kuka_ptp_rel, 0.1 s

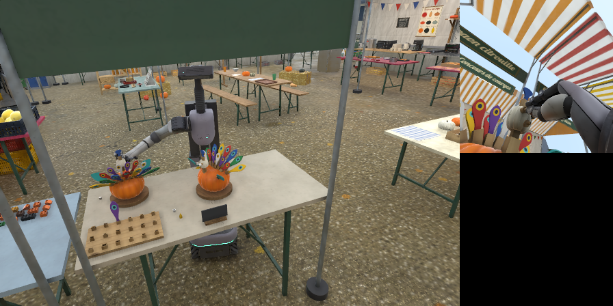R joints 127 140 51 85 22 -71 -107, 276 -516 224, 93 36 3, 7 -26 96, 0, tips 13 35 104, 20 41 105, 6 42 106, -9 34 53. Torso joints 767. Base. Camera 1827 35 936, -90 7 -43, 10 99 -5

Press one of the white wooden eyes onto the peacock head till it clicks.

PTP_REL {A1 -1.55, A2 -0.18, A3 0.22, A4 -0.69, A5 1.16, A6 -1.45, A7 -0.14}
GRIP(2.9)
SET_thumb({thumb_x 0.1, thumb_y -7.0, thumb_z 1.0})
SET_index({index_x 2.0, index_y 9.1, index_z 2.0})
SET_middle({middle_x 1.1, middle_y 6.9, middle_z 1.0})
SET_ring({ring_x 0.0, ring_y 0.0, ring_z 1.1})
